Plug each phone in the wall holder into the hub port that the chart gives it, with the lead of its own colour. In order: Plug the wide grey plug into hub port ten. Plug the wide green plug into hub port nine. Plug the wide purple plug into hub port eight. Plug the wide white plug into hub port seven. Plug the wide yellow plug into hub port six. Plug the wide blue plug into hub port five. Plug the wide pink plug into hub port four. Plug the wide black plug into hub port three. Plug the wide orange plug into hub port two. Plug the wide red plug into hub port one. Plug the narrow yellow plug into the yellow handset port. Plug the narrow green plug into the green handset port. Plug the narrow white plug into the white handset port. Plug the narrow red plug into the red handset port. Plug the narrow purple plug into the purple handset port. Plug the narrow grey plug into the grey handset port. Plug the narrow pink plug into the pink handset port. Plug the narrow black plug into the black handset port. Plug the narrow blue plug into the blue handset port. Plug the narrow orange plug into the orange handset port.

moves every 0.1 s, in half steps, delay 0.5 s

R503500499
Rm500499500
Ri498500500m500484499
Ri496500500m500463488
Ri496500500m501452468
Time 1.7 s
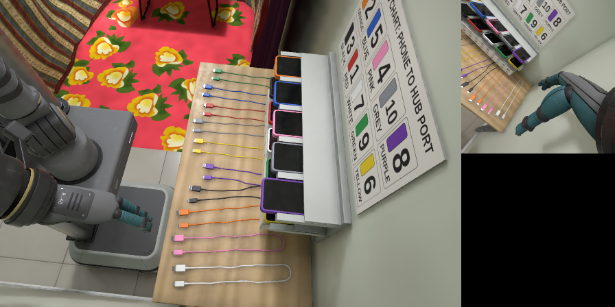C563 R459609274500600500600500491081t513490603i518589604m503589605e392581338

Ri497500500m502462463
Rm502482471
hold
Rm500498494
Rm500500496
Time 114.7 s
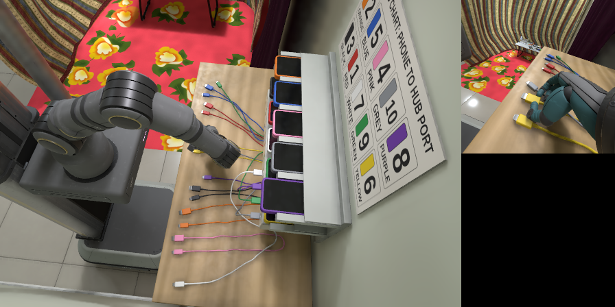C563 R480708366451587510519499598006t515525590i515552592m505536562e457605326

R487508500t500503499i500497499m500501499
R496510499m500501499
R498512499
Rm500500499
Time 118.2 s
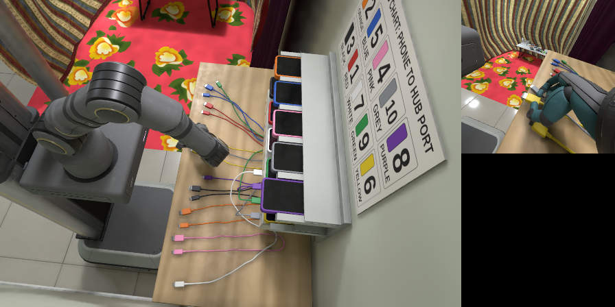C563 R473705366451586511519498598006t515526590i515551591m505537557e453601327

hold
R505476498
R510452495500502500500
R527426490502518501500
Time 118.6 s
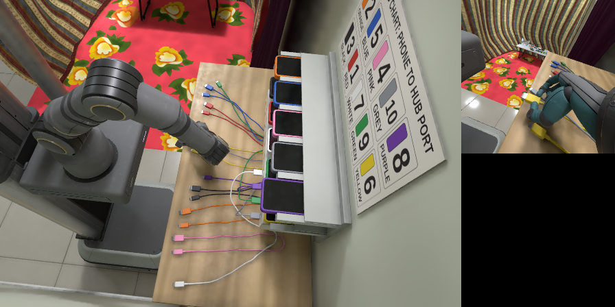C563 R473703366451586511519498598006t515525590i515551591m505537554e452600327

R542416483506536502500
R559422476508554503500
R567436470509564503500t501506498i501494497
R570456469508568503500t501507497e467482480
R568470468508570503500t501509497i501492496
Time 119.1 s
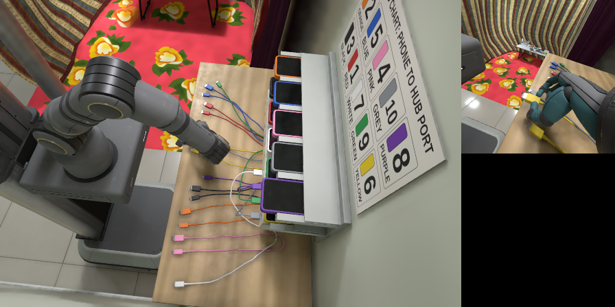C563 R474700366451586511519498598006t515525590i515551591m505538553e450598328

R563482471506570502500t501510496i501491495
R558488471506572500500t501511495i501490494
R553494474506572500500t501510496i502491496
R551496475504572499500t501511495i502490495
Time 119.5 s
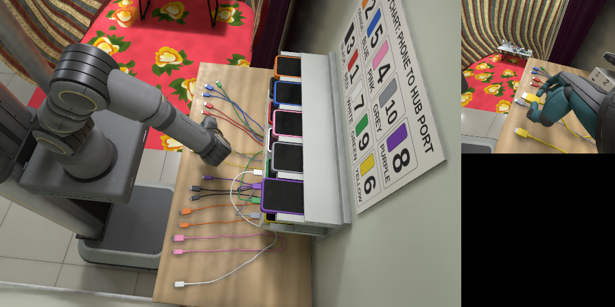C563 R482688363455585526543496590006t515525590i515551591m505538553e443592327

R548500476504570499500
R548500478503570499500t501512494i502488494
R543502479504570501500
R541502480502570501500
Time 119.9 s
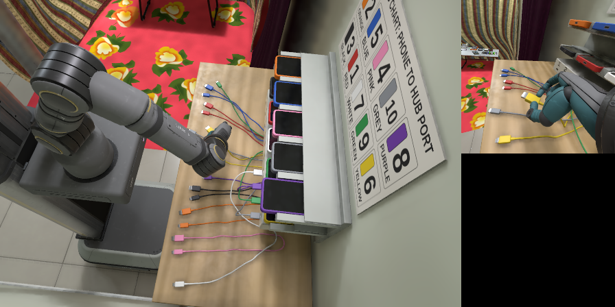C563 R493684358468584545575494566006t516526590i515551591m505538553e438590325

R537502483502568501500
R533502484502566501500
R530502487502560501500
R525502488502554501500
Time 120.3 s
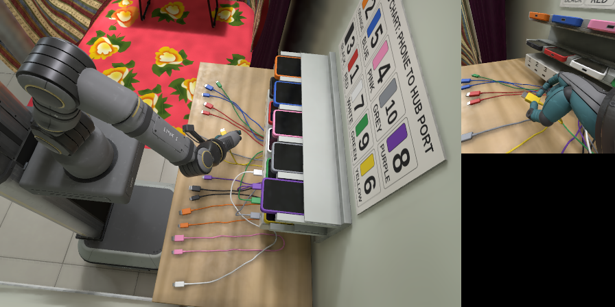C563 R502683355489582556595492530006t516526591i515551592m505538553e435588325

R523502489502550501500
R520502490502548501500
R520500490502548501500
R518500491502546501500t501511495i502490494
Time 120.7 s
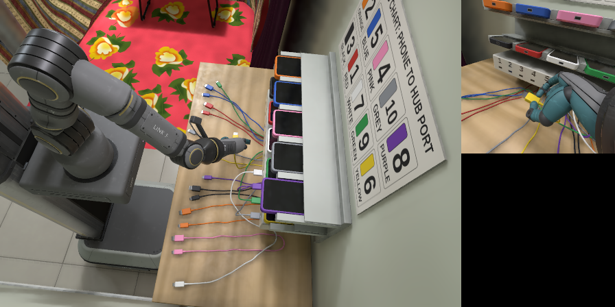C563 R510683352511581557599492491006t516526591i515551592m505538553e432586328

R518500491502546501500t501513494i502489494
R516502491502546501500
R516502491502548501500
R516502491502548501500
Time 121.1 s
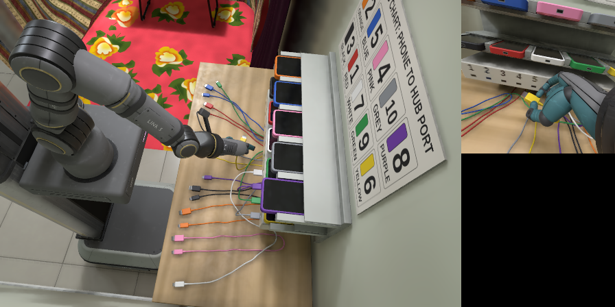C563 R514684350527581553592493462006t516526591i515550592m505538553e431586332

R514502490502550501500
R512504489502552501500
R511504491502556501500
R510506491502560501500
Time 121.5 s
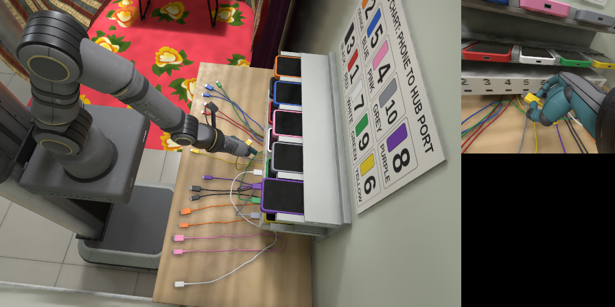C563 R517684348540580545580494440006t516526591i515550592m505538553e432586337

R505504491504566501500
R501506490504568499500
R493508489504570499500t500510495i502490494
R489510490504570499500t500511494i502489493
